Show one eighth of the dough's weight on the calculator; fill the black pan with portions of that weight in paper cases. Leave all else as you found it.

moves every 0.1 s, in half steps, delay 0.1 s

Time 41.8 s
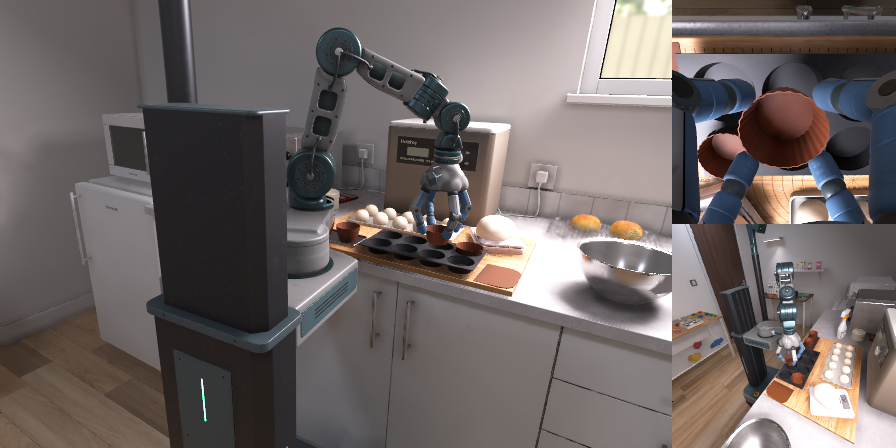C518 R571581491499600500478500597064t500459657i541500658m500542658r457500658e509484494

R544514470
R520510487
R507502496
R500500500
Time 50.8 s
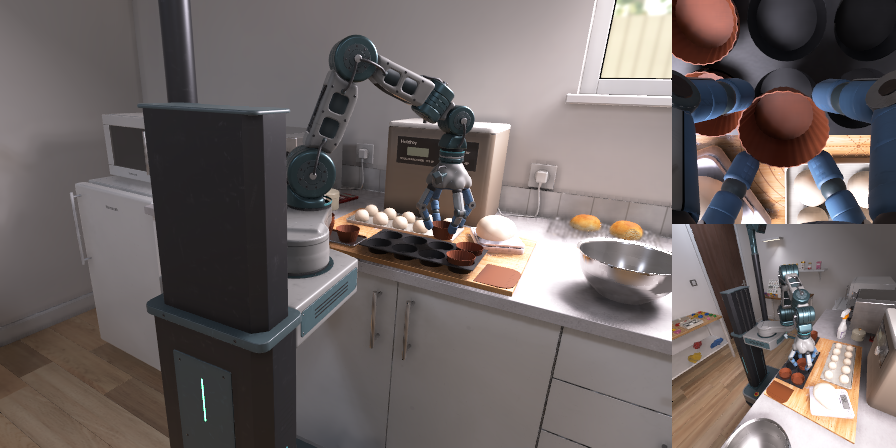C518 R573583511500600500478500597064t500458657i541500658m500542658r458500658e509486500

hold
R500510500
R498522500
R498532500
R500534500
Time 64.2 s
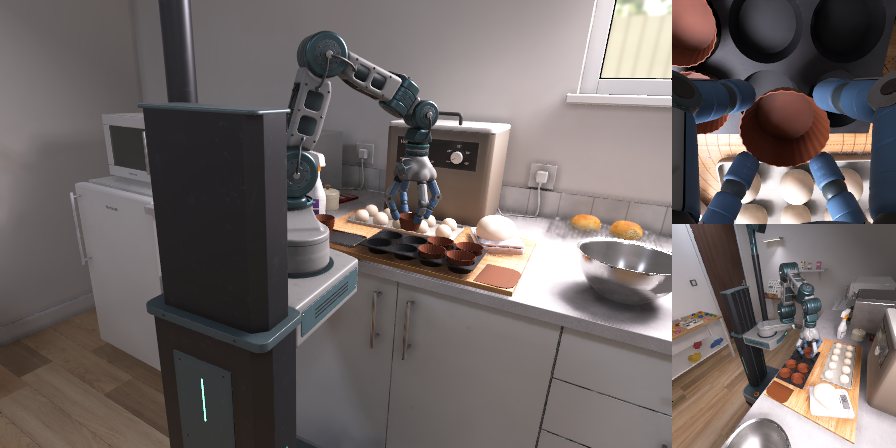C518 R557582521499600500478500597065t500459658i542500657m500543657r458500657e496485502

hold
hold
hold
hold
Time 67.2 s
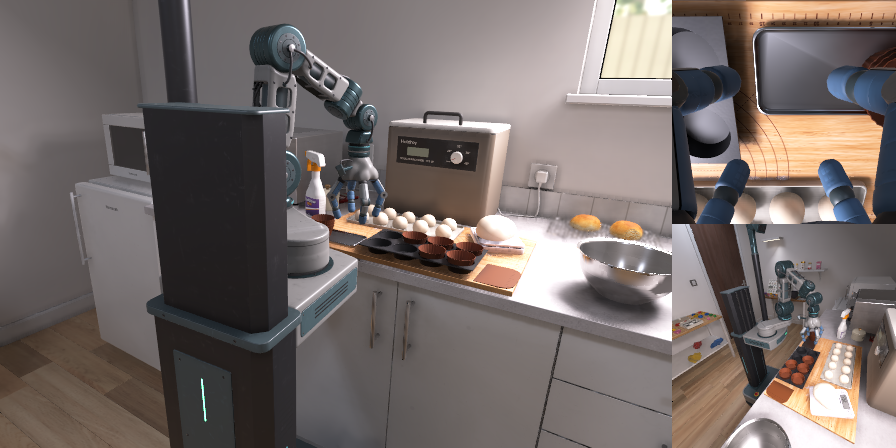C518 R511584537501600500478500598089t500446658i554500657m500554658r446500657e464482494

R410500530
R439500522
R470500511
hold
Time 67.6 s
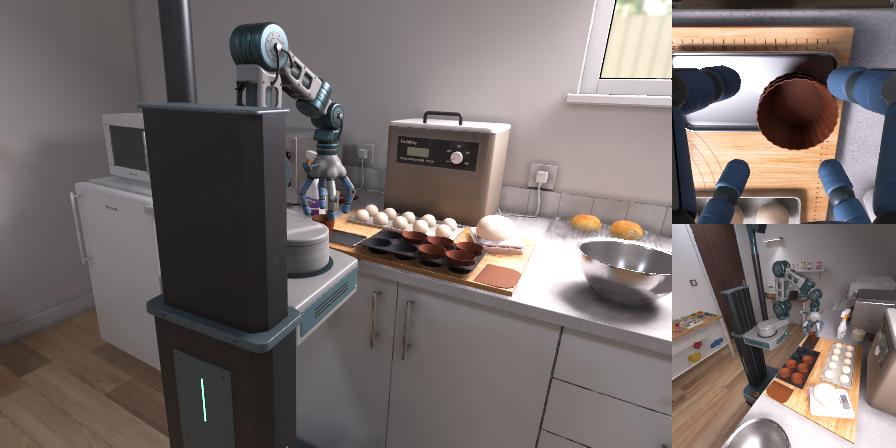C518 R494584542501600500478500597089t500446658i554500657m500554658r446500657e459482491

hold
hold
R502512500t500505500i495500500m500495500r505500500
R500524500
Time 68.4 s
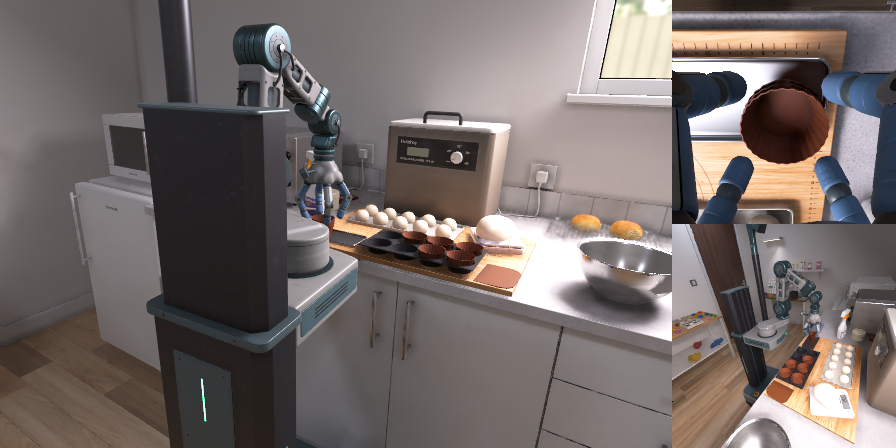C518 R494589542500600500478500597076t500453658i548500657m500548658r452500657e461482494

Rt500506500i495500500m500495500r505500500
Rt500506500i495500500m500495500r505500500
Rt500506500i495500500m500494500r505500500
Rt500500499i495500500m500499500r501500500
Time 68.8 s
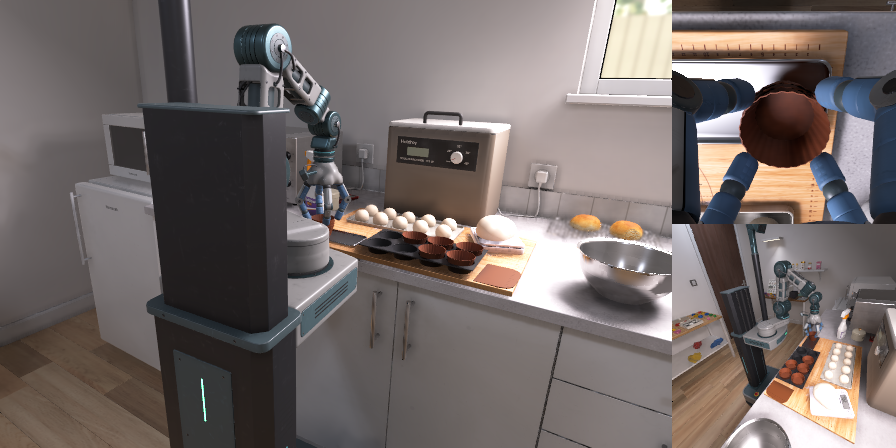C518 R494590543500600500478500597065t500459658i542500657m500544658r457500657e461482494

Rt500503499i498500500m500497499r502500500
R500496500m500496499r503500499
R500482500i499500499
R502466500
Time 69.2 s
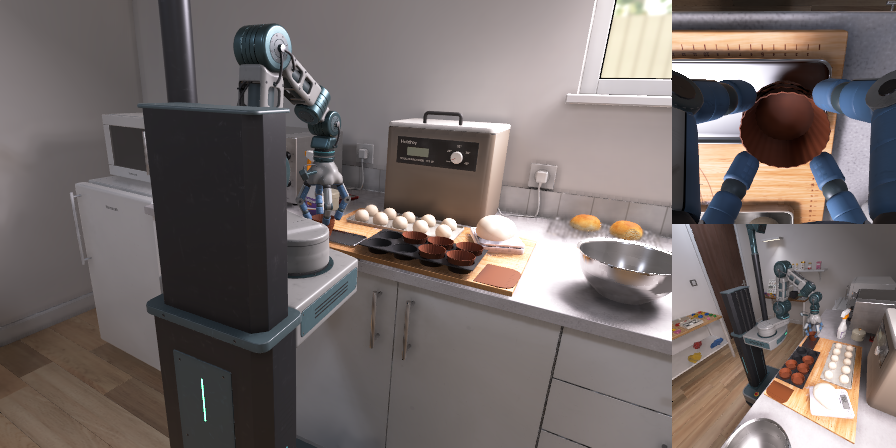C518 R494589543500600500478500597065t500460658i541500658m500544658r458500658e460482493

R511458493i498500499
R523462483
R548476467
R571490451
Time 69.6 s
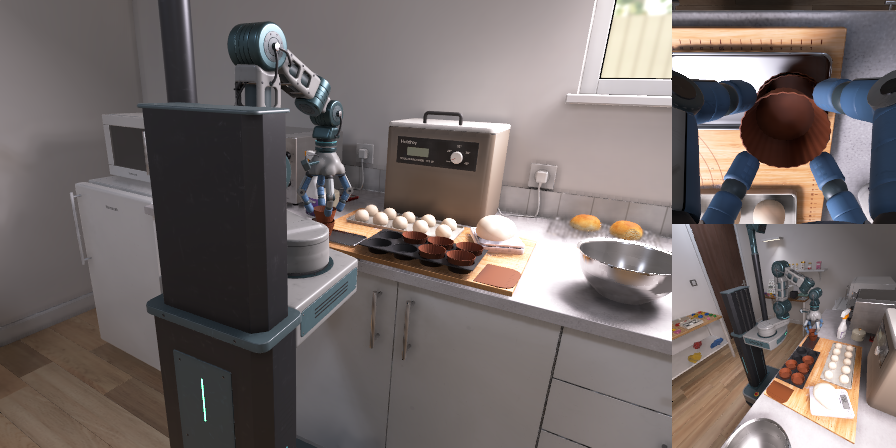C518 R497581540500600500477500597065t500460658i542500657m500544658r458500657e459482489

R589498439
R596502433
R597500431
R597500431
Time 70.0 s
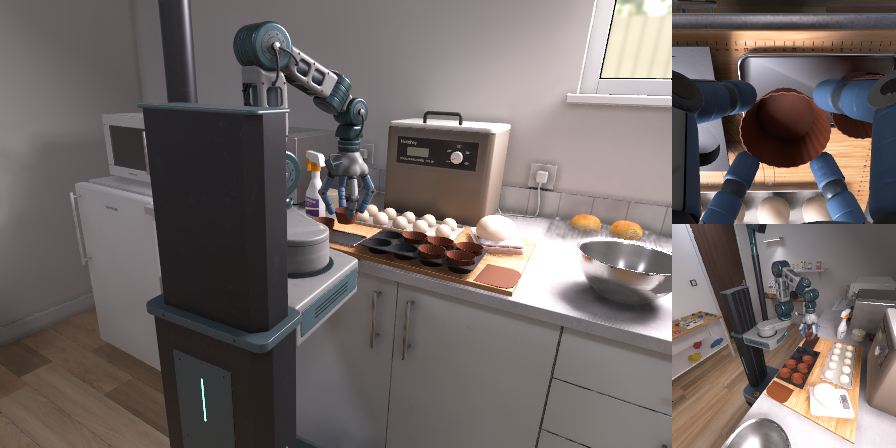C518 R515581528500600500478500597065t500460658i542500657m500544658r458500657e464482492

R597500431
R597500431
R594502434
R587504440
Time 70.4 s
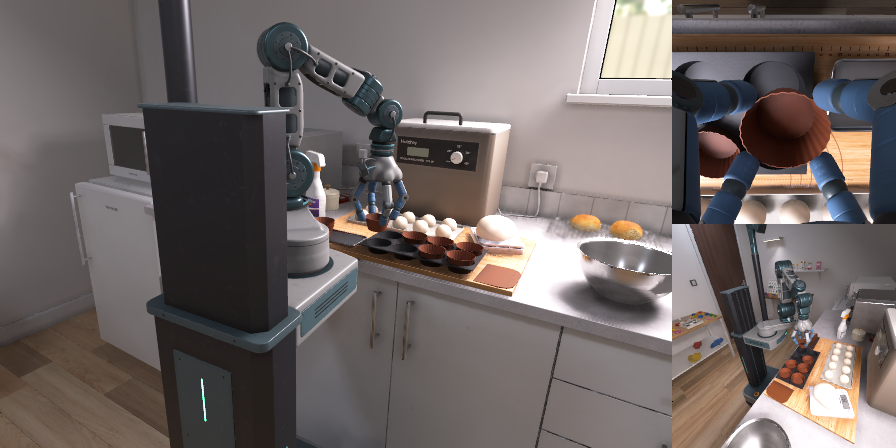C518 R536581514499600500478500597065t500460658i542500657m500544658r458500657e476482496

R568510454
R544514470
R519510485
hold
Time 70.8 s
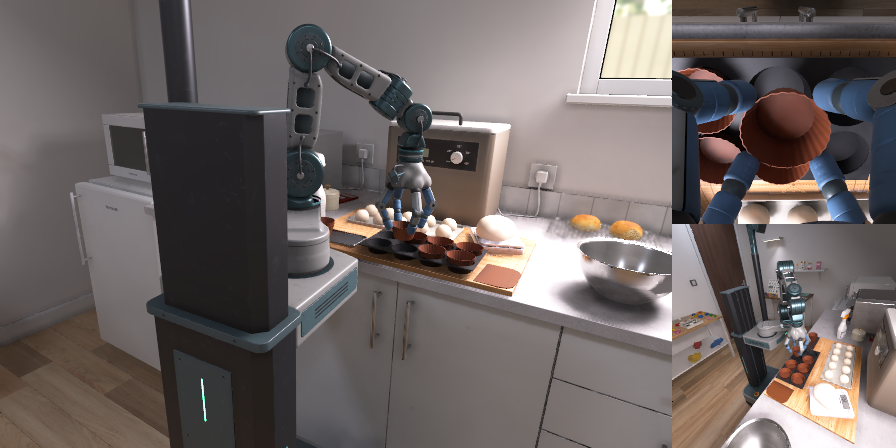C518 R548583505499600500478500597065t500460658i542500657m500544658r458500657e486482497

hold
hold
hold
hold
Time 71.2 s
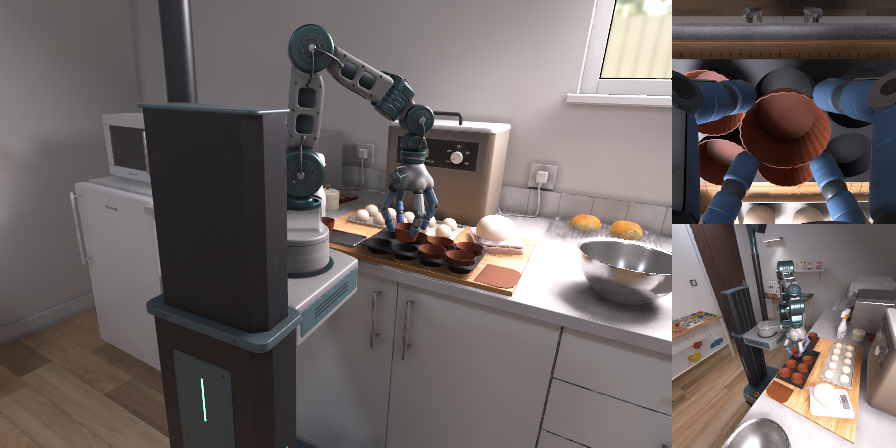C518 R548583505500600500478500597065t500460658i542500657m500544658r458500657e486482497

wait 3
R498512500
R498522500
R500532502
R500534500
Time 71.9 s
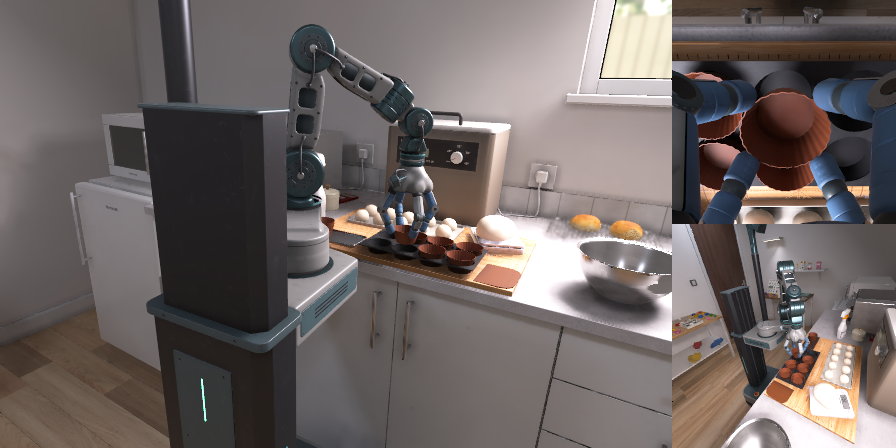C518 R548587505500600500478500597065t500460658i542500657m500544658r458500657e488482497

R500532500
R500526500
R500518500
R500510500
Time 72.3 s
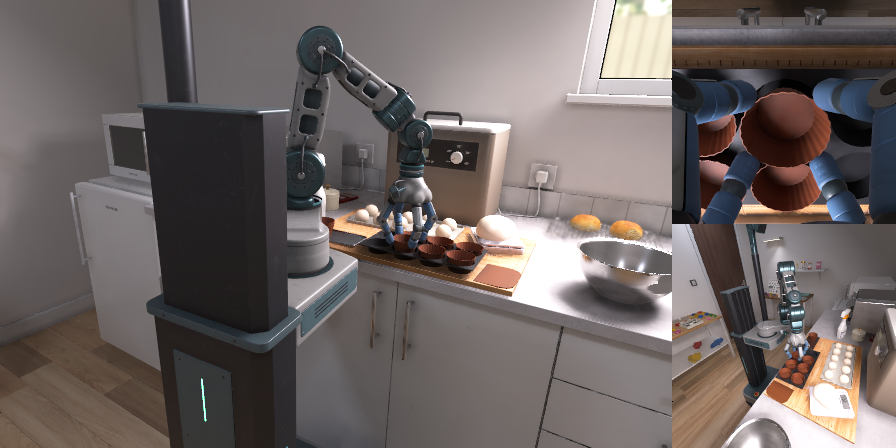C518 R548592505500600500478500597065t500460658i542500657m500544658r458500657e492483498

hold
R500502500
hold
hold
hold
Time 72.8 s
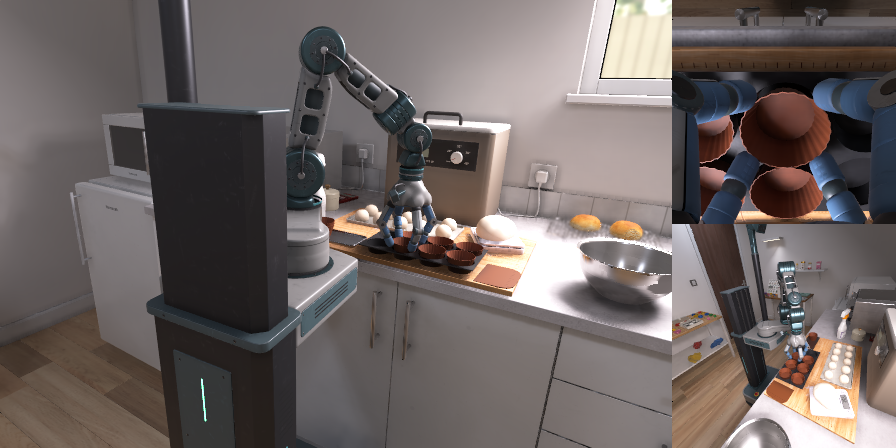C518 R548593505500600500478500597065t500460658i542500657m500544658r458500657e492483498

R500496500t500501500i499500500m500498500r501500500
R500492500t500501500i499500500m500501500r499500500
R498478500t500498500i502500500m500502500r498500500
R493466504t500496500i505500500m500504500r496500500
R475470518t500487500i511500500m500510500r490500500
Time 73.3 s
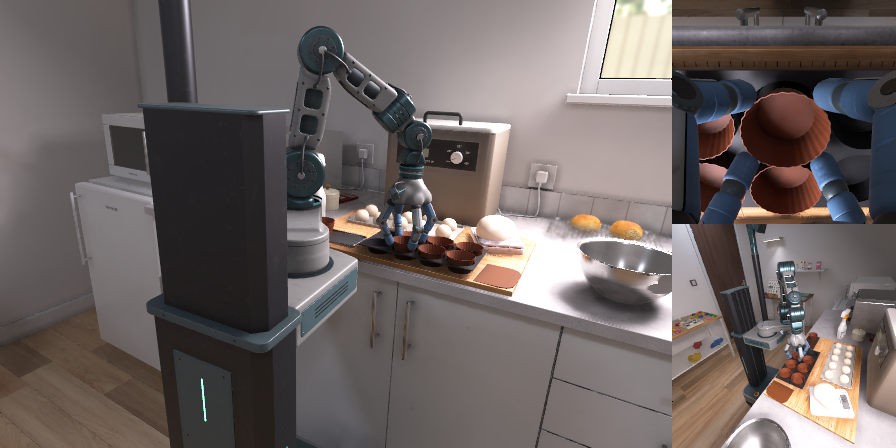C518 R548590505500600500478500597068t500459658i543500657m500545658r456500658e489482497

R451482536t500487500i511500500r490500500
R424492554m500506499
R404496567
R395500573
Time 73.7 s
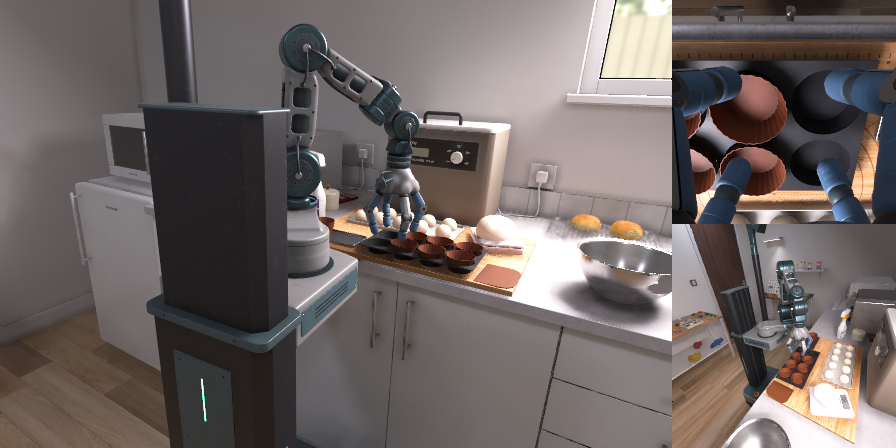C518 R536586513500600500478500598089t500445658i553500657m500554658r447500658e476482496

R394500575
R394500575
R394500575
R395500573e464500494
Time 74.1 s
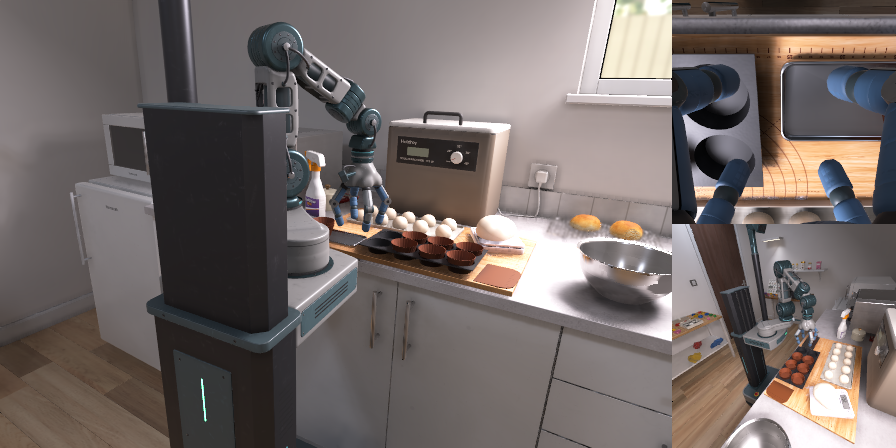C518 R514586529501600499478501598090t500445658i554500657m500554657r446500657e464482492

R404500567
R424500552
R451500536
R478500519
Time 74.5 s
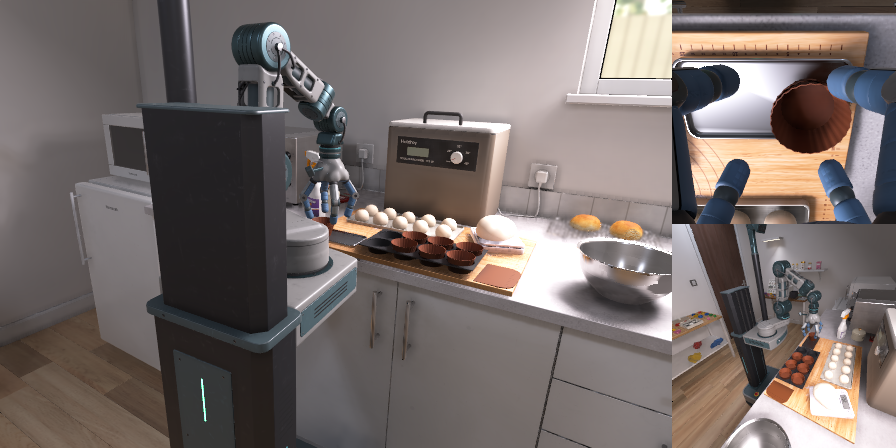C518 R495587541501600499478501597090t500445658i554500657m500554657r446500657e460482492

hold
R500500500
hold
hold
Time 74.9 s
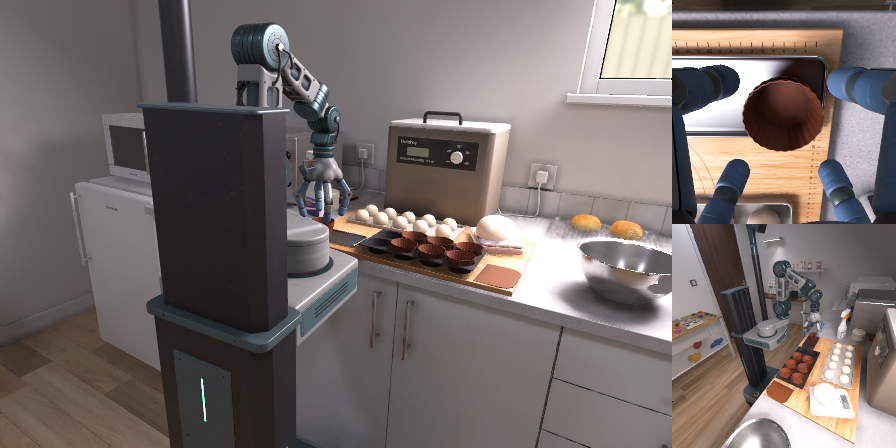C518 R494586543500600500478500597090t500445658i554500657m500554657r446500657e460482493

hold
hold
R502500500
hold
R502500500
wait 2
R500512500t500505499i495500500m500495500r505500500
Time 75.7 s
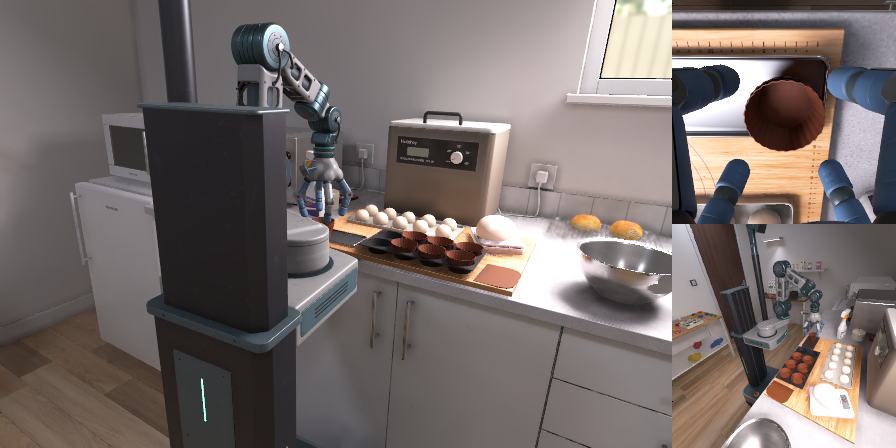C518 R494587543500600500478500597090t500445658i554500657m500554657r446500657e460482493

R500524500
R502526500t500505500i495500500m500495500r505500500
R502520500t500505500i495500500m500495500r505500500
Rt500505500i495500500m500495500r505500500
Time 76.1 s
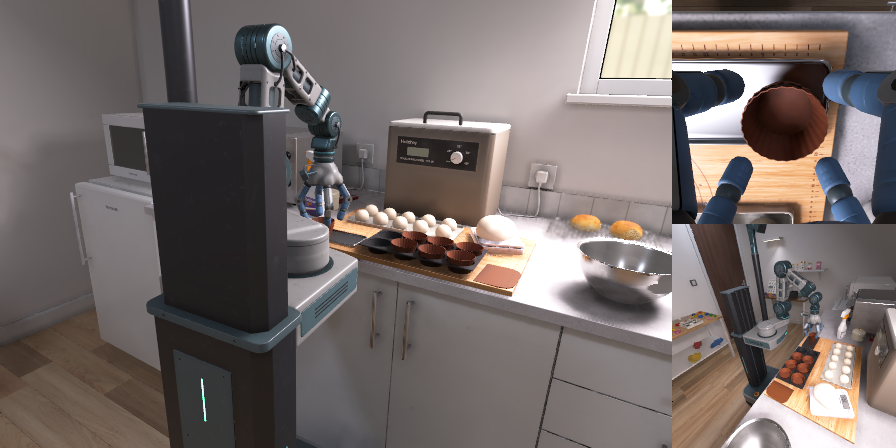C518 R494591543500600500478500597080t500450657i549500657m500550657r451500658e462482495

R500504500t500505500i495500500m500495500r505500500
Rt500505500i495500500m500495500r505500500
Rt500505500i495500500m500495500r505500500
Rt500505500i495500500m500495500r505500500
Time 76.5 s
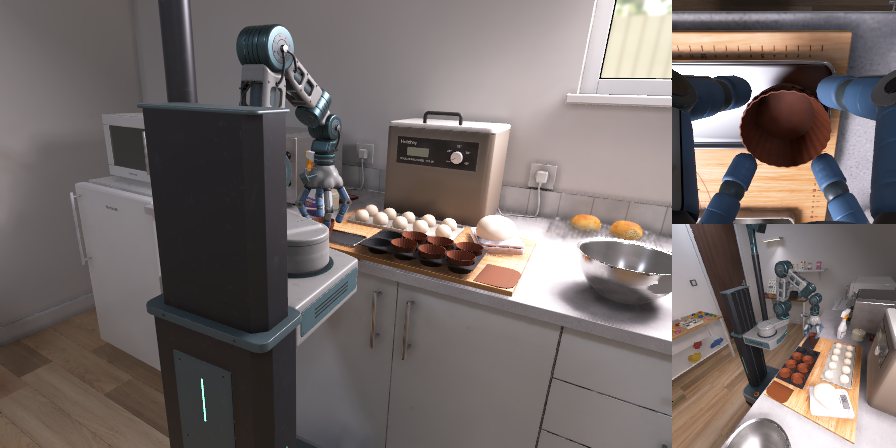C518 R494592543500600500478500597068t500457657i544500657m500544657r456500658e462482495

Rt500499500i495500500m500500501r505500500
Rt500501499i497500499m500497499r503500499
R500496500i498500499r502500499
R500482500t500502500m500497499
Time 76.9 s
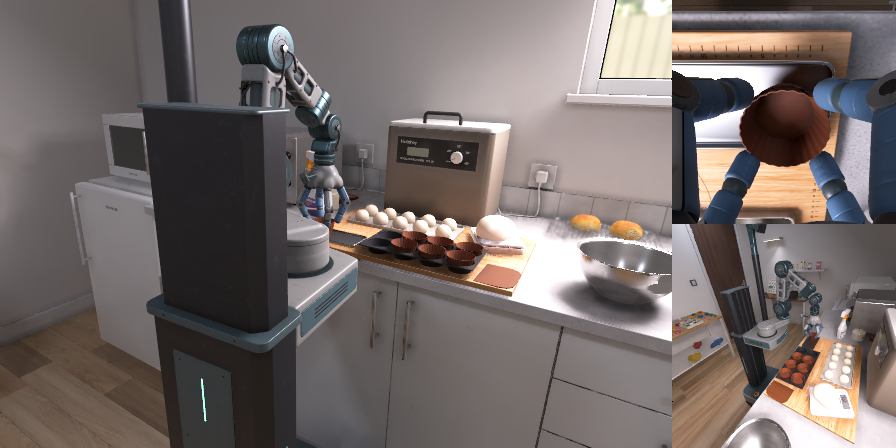C518 R494592543500600500478500597066t500458657i542500658m500543658r459500658e462482495

R502468500
R507458496
R521458495m500498500
R548472487
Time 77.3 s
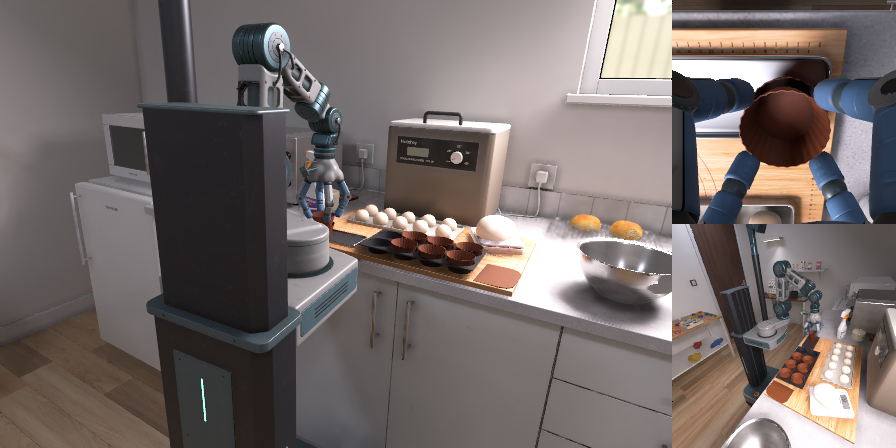C518 R495585542500600500478500597065t500458657i542500657m500543657r458500657e460482491

R574490481
R597500476
R606502472
R610502469
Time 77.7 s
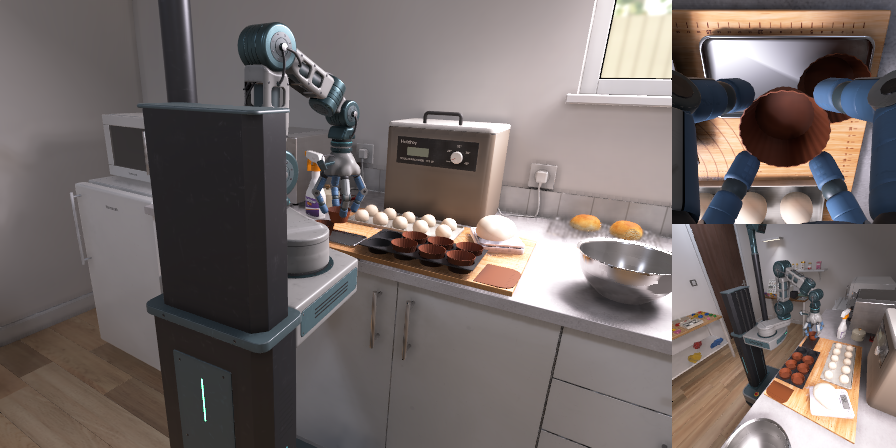C518 R511583538500600500478500597065t500458657i542500657m500543658r458500657e468482495

R608502472
R605502473
R599500474
R575500479
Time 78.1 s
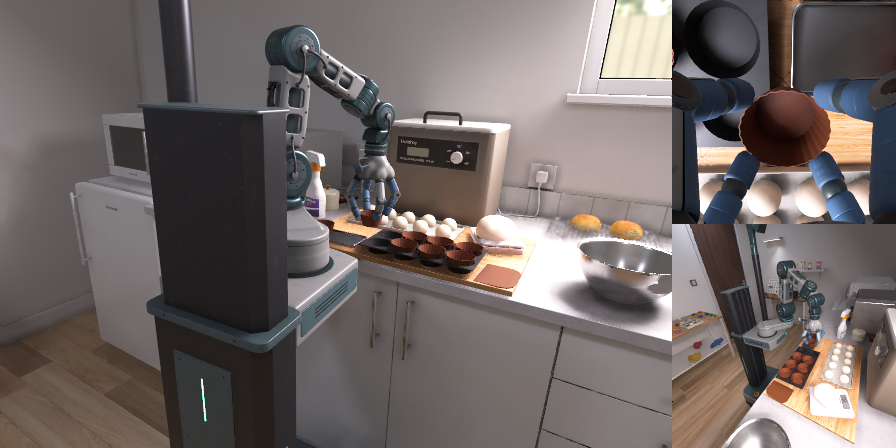C518 R533583532499600500478500597065t500458657i542500657m500543658r458500657e482482500

R550500487
R523500495
R508500498
hold
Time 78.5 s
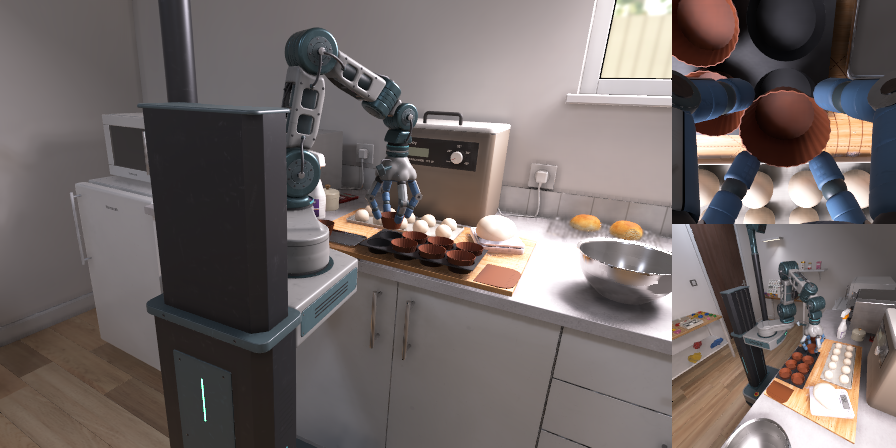C518 R543583530500600500478500597065t500458657i542500657m500543658r458500657e487483501

hold
hold
hold
R498500500
hold
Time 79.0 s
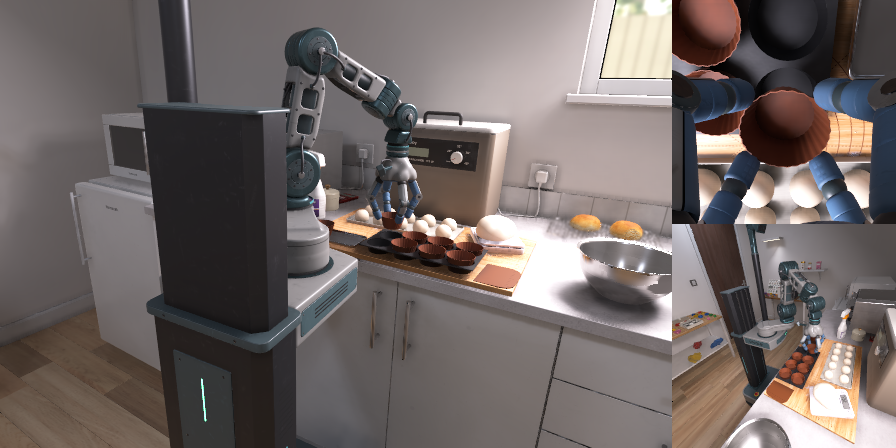C518 R543583530500600500478500597065t500458657i542500657m500543658r458500657e486483501

hold
hold
R500510500
R498522500
R498532500
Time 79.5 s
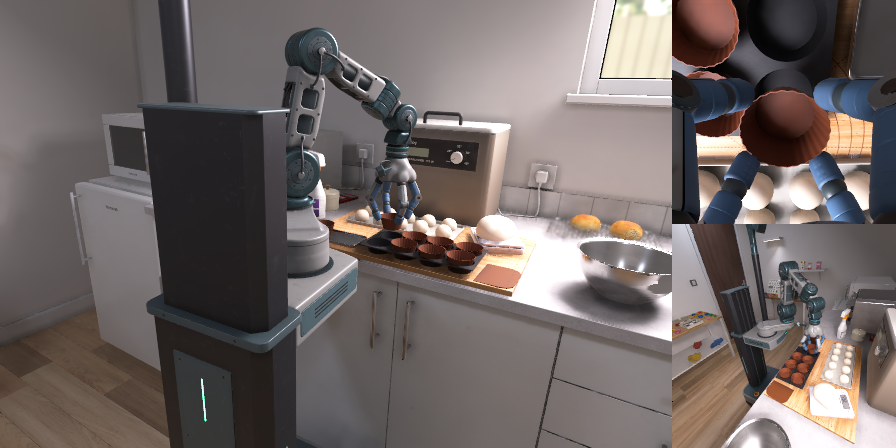C518 R542585530500600500478500597065t500458657i542500657m500543658r458500657e487483502

R498534502
R500532500
R500526500
R500518500e503506505
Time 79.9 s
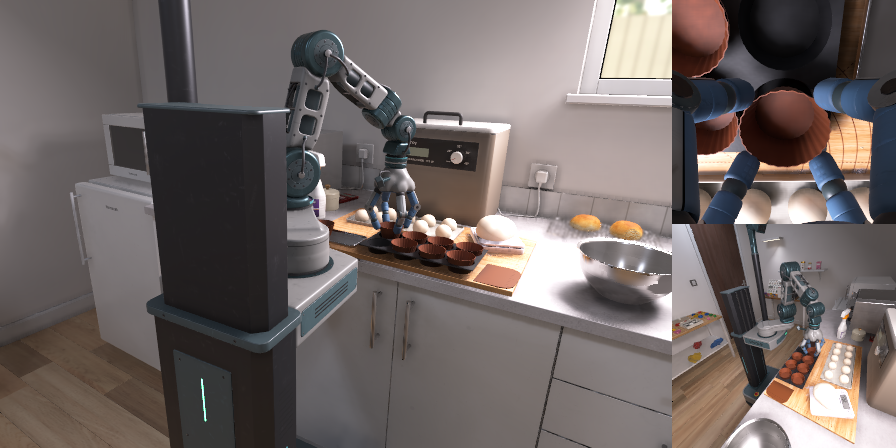C518 R542592530500600500478500597065t500458657i542500657m500543658r458500657e490484503

R500510500e499506504
hold
hold
hold
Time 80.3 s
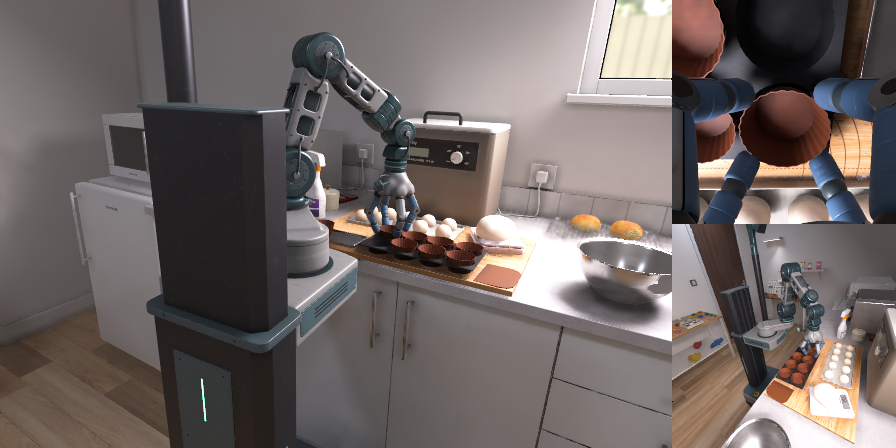C518 R542593530500600500478500597065t500458657i542500657m500543658r458500657e490485504

hold
R500498500
R500494500t500501500i499500500m500499500r501500500
R498482500t500499500i501500500m500501500r499500500
R492472502t500496500i504500500m500503500r496500500
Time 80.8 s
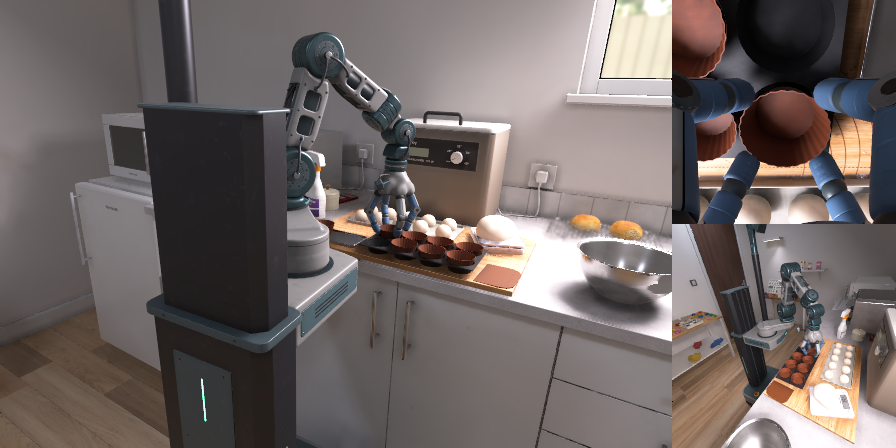C518 R542591530500600500478500597066t500458658i543500657m500543658r458500658e489484504

R473476508t500494500i506500500m500506500r494500500
R446488514t500489500i511500500m500511500r488500500
R415498523
R392500528m500506500
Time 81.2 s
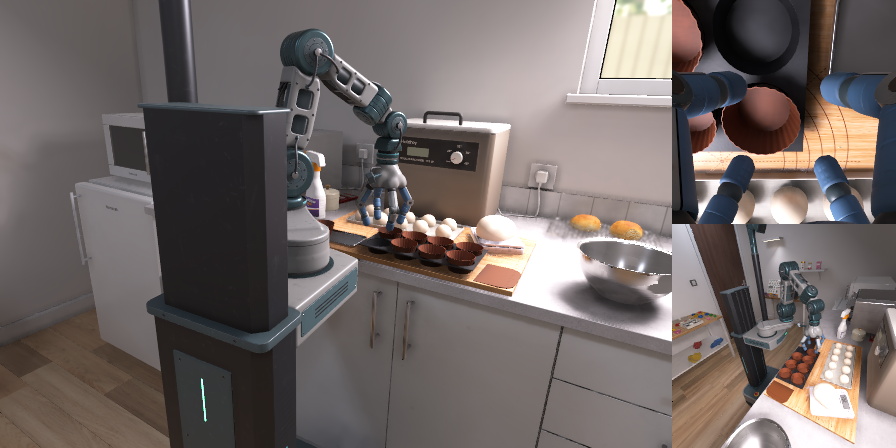C518 R532588533500600500478500598086t500448658i552500658m500552658r448500658e480483501

R380502531
R380502531r499500500
R384502530
R392500528
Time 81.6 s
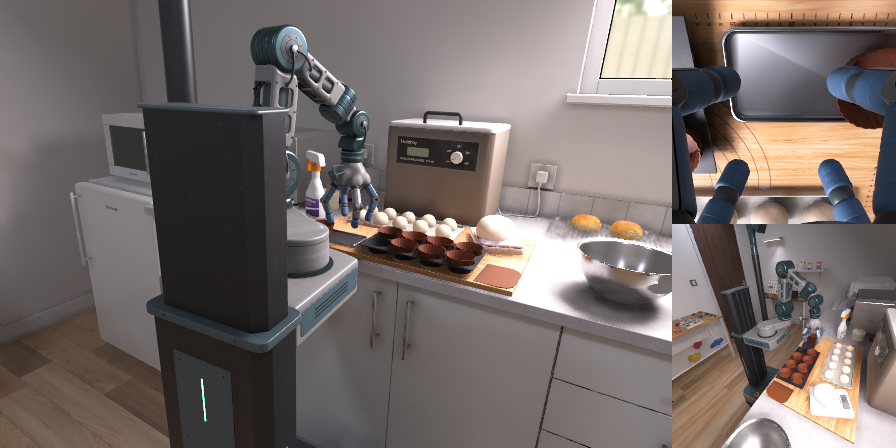C518 R507589539501600500478500598089t500446657i554500657m500554658r445500658e466482496

R415500521
R444500515
R473502508
hold
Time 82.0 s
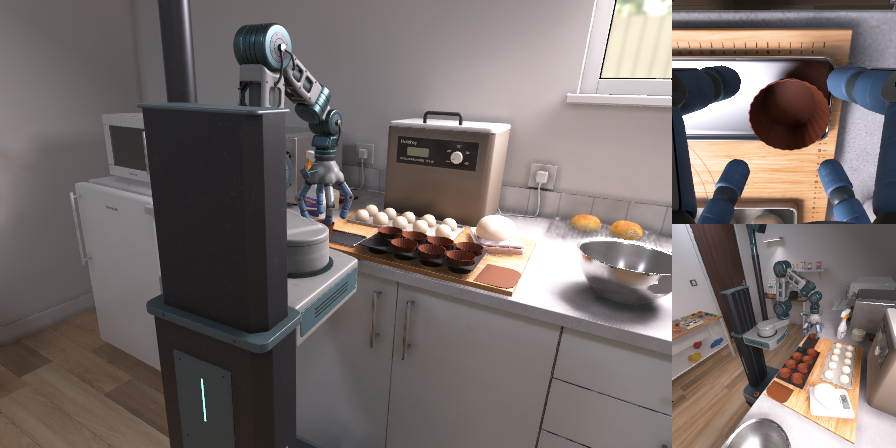C518 R494589543501600500478500598089t500446657i554500657m500554658r445500658e461482493

hold
hold
hold
hold
R500512500t500505500i495500500m500495500r505500500
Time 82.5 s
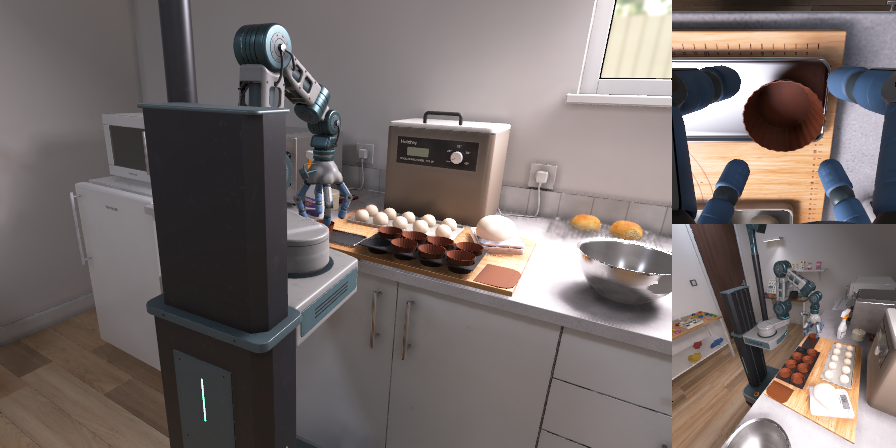C518 R494589543500600500478500597089t500446657i554500657m500554658r445500658e461482494

R500524500
R502526500t500505500i495500500m500495500r505500500
R502520500t500505500i495500500m500495500r505500500
Rt500505500i495500500m500495500r505500500
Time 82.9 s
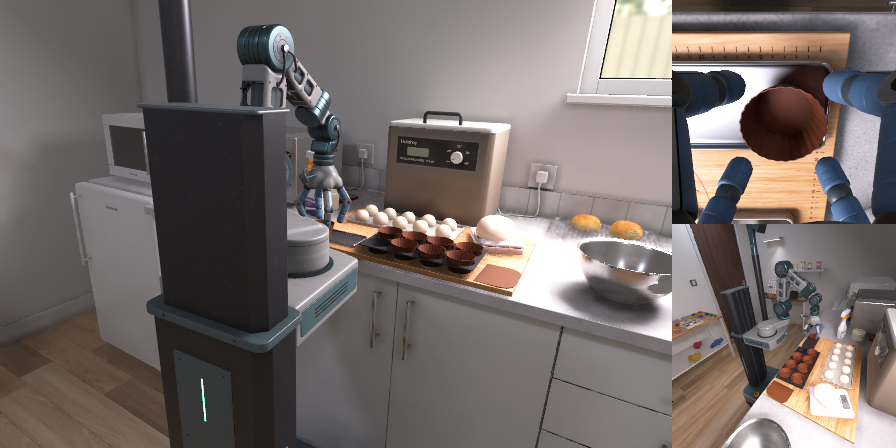C518 R494593543500600500478500597079t500451658i550500658m500550658r450500658e463482496

Rt500505500i495500500m500494500r505500500
R500500500t500505500i495500500m500494500r505500500
Rt500505500i495500500m500494500r505500500
Rt500505500i495500500m500494500r505500500
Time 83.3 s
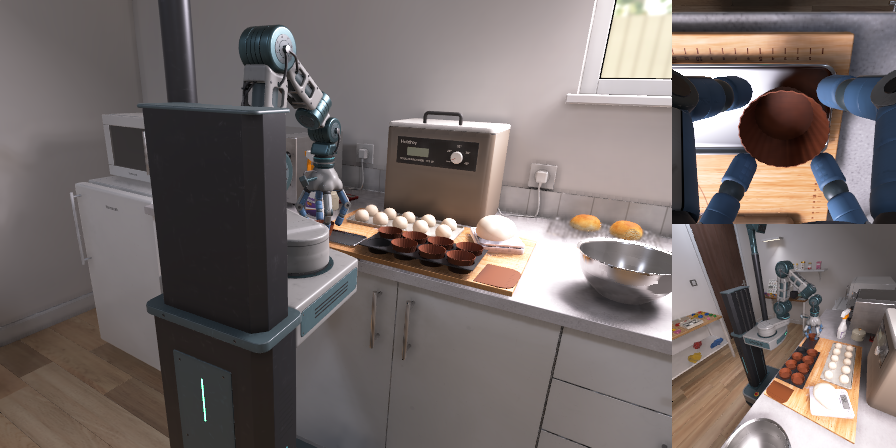C518 R494594543500600500478500597067t500457658i544500658m500543658r456500658e463482497

Rt500500499i495500500m500499500r506500500
Rt500502499i498500499m500497499r502500499
R500498500i498500499m500496498r503500499
R502482498t500503500r502500499
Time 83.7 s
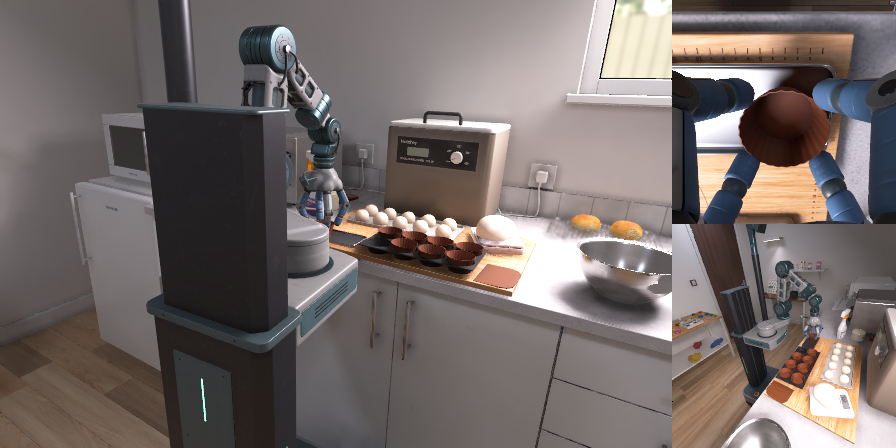C518 R494594543500600500478500597065t500458657i542500658m500543658r458500658e463482496

R505464497m500496499
R520448487
R537446473
R563464453
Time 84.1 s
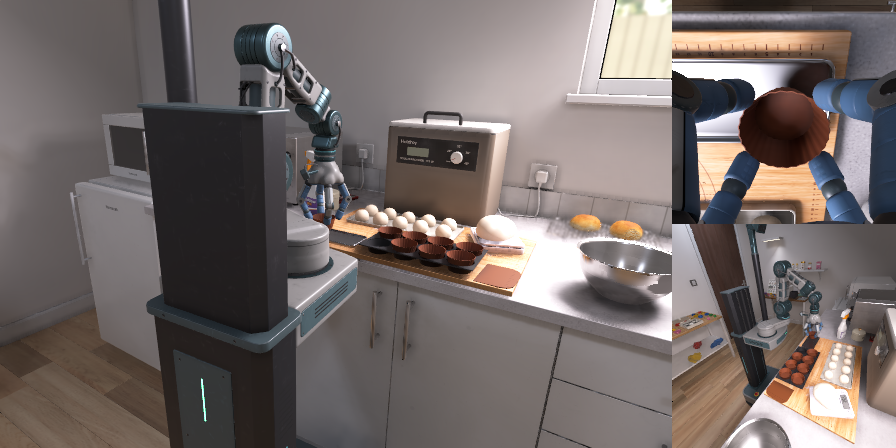C518 R496586541500600500478500597065t500459658i542500657m500542657r458500658e460482491

R585486438
R597498431
R601502428
R597502429
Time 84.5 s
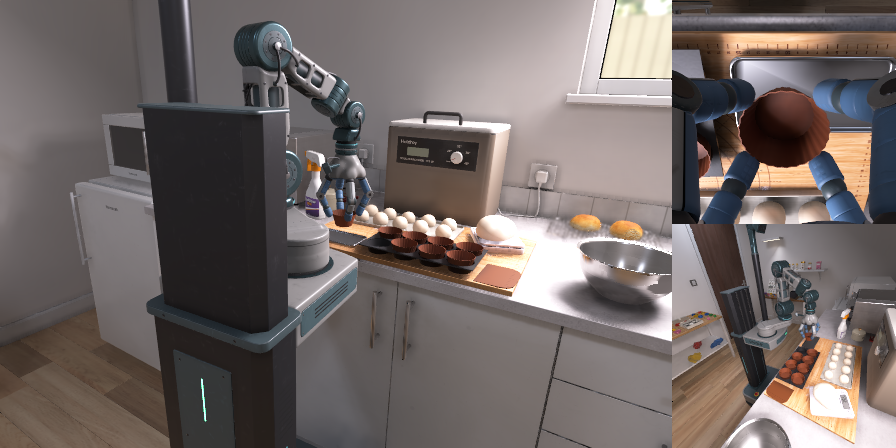C518 R514583528500600500478500597065t500459658i542500657m500542658r458500658e464482492

R592502434
R573500449
R547500465
R523500483
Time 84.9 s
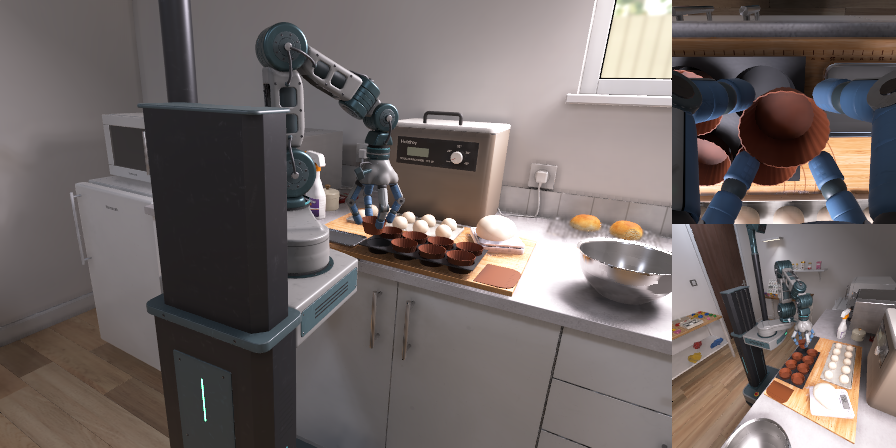C518 R531583516499600500478500597065t500459658i542500657m500542658r458500658e473482495

hold
hold
hold
R500510500
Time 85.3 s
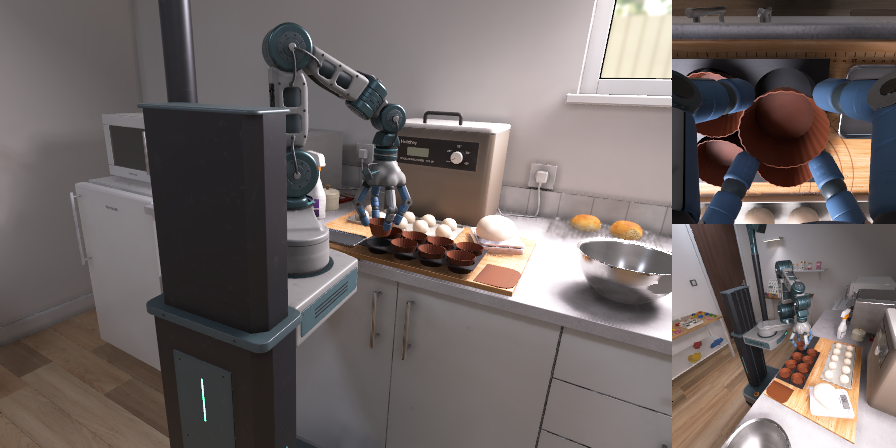C518 R533583515500600500478500597065t500459658i542500657m500542658r458500658e473482495

R500522500
R500532500
R498534500
R500532500
